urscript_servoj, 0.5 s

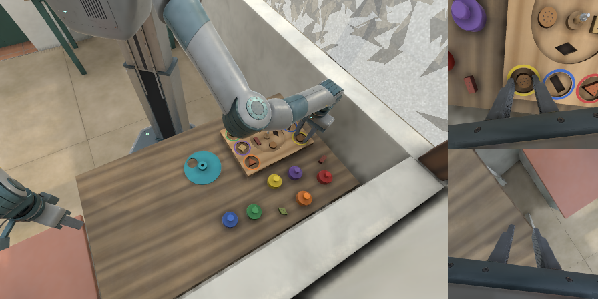R joints 75 0 -100 62 -99 75 -113, 657 73 99, 0 0 -100, -5 -100 0, 38. L joints 57 39 124 89 116 79 9, 105 776 40, 0 0 -100, -54 -84 0, 38. Torso joints 893. Base. Camera 681 547 804, -49 -9 -87, -23 97 3
servoj([1.3159, 0.0000, -1.7384, 1.0821, -1.7265, 1.3039, -1.9676]) # right
rq_move(179) # right
servoj([0.9959, 0.6832, 2.1630, 1.5500, 2.0162, 1.3754, 0.1643]) # left
rq_move(179) # left
set_torso([0.893])
set_base([0.000, 0.000, 0.0000])

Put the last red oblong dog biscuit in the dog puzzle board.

servoj([1.3159, -0.0010, -1.7385, 1.0815, -1.7265, 1.3043, -1.9672]) # right
servoj([1.0164, 0.7645, 2.0898, 1.2680, 1.9192, 1.3525, 0.4231]) # left
rq_move(191) # left
set_base([0.000, 0.000, 0.0002])
